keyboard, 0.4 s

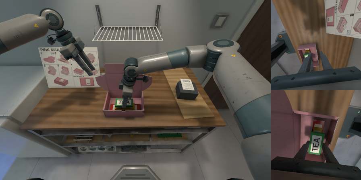R -68 526 387, -20 98 -1, 0 -1 -100, 56. L -249 359 480, 31 95 0, 0 0 100, 36. Base. Head 0 47. Camera 606, 0 73 68, 100 0 0

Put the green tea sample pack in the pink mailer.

R> f19 z14
